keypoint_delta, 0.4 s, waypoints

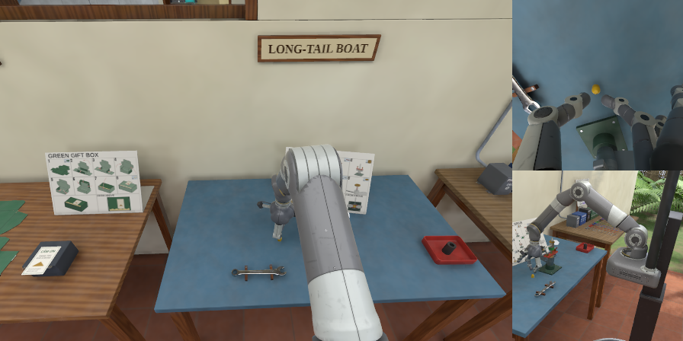R 105 864 660, 1 100 3, 34 -3 94, 18, tips 0 -25 174, 30 122 159, 0 16 175, -30 118 163. Base. Camera 928, 0 63 78, 100 0 0

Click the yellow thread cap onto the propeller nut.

R501542498495500488504499512t500496501i500503498m500510503r500508494 B500500500
